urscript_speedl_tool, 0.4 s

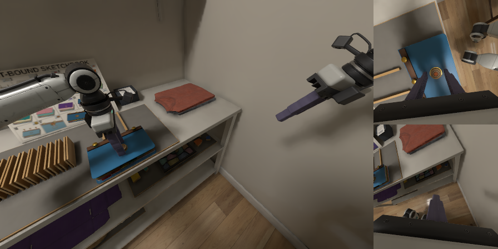R 314 251 326, -35 89 28, 94 31 17, 0. L -251 373 302, 0 100 0, 45 0 -89, 54. Base. Camera 437, 0 66 75, 100 0 0

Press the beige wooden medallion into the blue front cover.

speedl(in_tool([0.000, 0.000, 0.000, 0.00, 0.00, 0.00]), a=5) # right
rq_move(255) # right
speedl(in_tool([-0.001, 0.002, -0.024, 0.00, 0.00, 0.00]), a=5) # left
rq_move(146) # left
set_base([0.000, 0.000, 0.000])
